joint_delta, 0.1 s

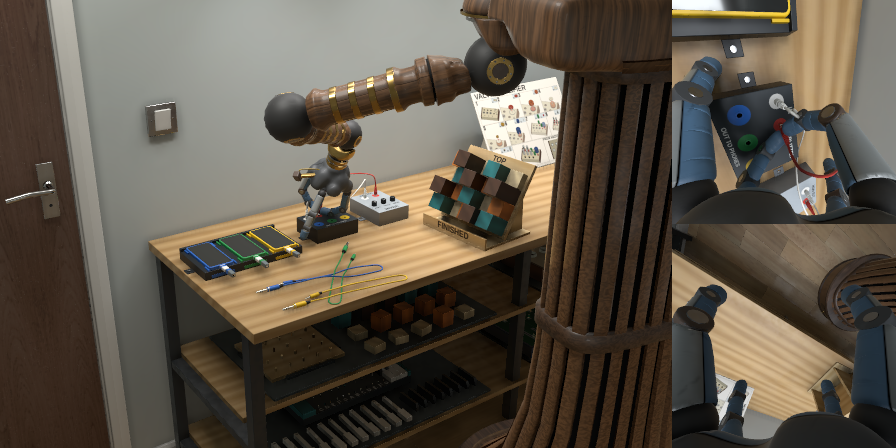R joints 100 83 -89 134 86 -96 -57, 411 -496 283, 0 0 -100, 0 100 0, 195, tips 0 -110 179, 109 0 179, 0 109 179, -109 0 179. L joints 67 77 -115 108 43 -64 -72, 684 410 58, 39 15 -91, 56 75 36, 3, tips 0 10 163, 115 0 177, -2 -12 163, -115 0 177. Torso joints 405. Base. Camera -1331 1165 938, 85 -34 -39, -38 -93 -1

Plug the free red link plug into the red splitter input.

Rt500500500i500500500m500500500r500500500 L500498499503498498503497t500486488i500500500m502522481r500500500 B500500500
